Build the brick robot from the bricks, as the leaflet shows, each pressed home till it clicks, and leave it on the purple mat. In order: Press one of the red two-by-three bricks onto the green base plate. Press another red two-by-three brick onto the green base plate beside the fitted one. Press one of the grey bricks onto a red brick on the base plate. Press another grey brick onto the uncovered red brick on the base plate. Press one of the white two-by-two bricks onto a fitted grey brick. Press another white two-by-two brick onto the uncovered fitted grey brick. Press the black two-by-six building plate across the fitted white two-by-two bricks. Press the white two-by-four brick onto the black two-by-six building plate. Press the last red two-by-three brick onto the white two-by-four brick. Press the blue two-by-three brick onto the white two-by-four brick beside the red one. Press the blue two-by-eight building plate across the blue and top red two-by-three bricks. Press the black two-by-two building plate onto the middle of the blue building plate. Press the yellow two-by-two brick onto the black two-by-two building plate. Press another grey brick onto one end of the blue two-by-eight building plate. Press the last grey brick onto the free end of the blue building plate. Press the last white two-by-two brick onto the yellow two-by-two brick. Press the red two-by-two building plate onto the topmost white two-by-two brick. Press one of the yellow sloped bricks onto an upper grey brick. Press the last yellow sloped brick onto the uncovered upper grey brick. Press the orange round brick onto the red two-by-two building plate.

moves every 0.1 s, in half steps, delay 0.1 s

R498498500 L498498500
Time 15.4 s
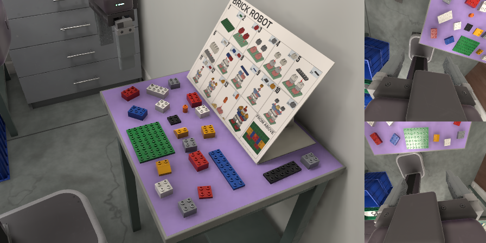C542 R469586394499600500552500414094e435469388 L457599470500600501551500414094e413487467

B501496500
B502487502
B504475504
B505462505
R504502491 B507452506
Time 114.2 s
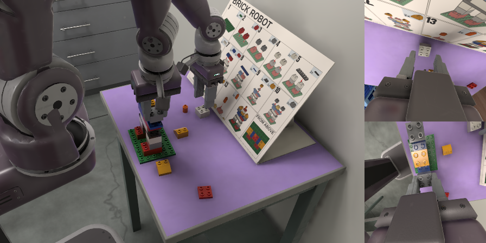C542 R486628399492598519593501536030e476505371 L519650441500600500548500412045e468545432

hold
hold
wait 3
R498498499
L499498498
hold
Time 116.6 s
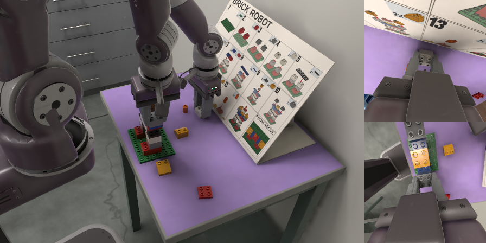C542 R486631398492598520593501536030e477509371 L518660441500600500548500412030e470553432

R499504498
R499500498
hold
hold
R498500499498500499511
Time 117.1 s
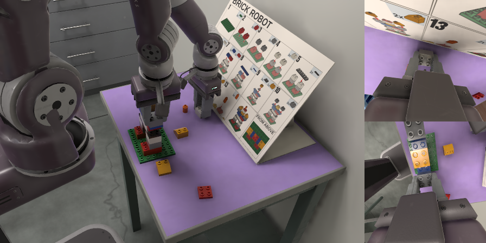C542 R486631398492598520593501536030e477509371 L519660441500600500548500412030e470553432

hold
hold
hold
R496494499 L498494499
R496474499 L495478496500504500500
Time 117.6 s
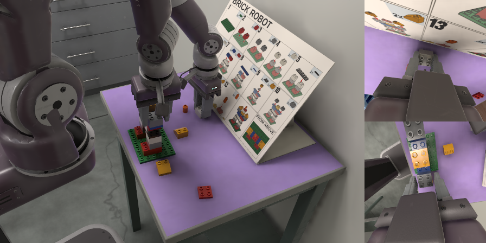C542 R486631398492598519593501536041e477508372 L519660441500600500548500412030e470553432

R501456498500506500504 L488456490500514500500
R515454486498528499500 L470436476500538500500
R530462471494552498500 L451426460500564500500
R541484462492566498500 L440424450499578502500
R544510459492572500500 L434426449499584502500
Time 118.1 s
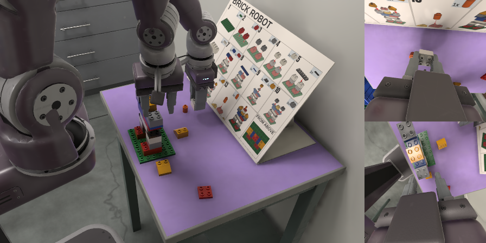C542 R490622395496598518599501516045e475500368 L513647436501600501523500403030e465539429

R544522457489576501500 L434428449499586502500
R542522456489576501500 L434430449501586504500
R541524456491576502500 L434430449501586504500
R538522457493572502500 L436432449499582502500
R529516467493556502500 L450446460499564502500
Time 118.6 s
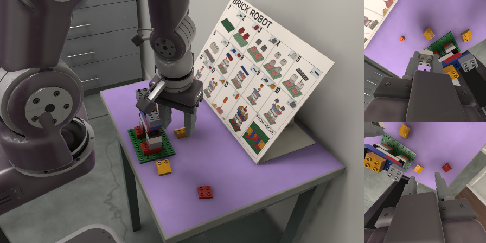C542 R501627384504599509587501451045e485502369 L496628422501600501447501415030e451518420

R522510477495540503500 L464464472499546502500
R517510484498532501500 L471474479499538502500
R515508486498530501500 L473474479499534502500
R515506484498532501500 L473476479499534502500
R524510476496546505500e523514486 L472498481499532502500
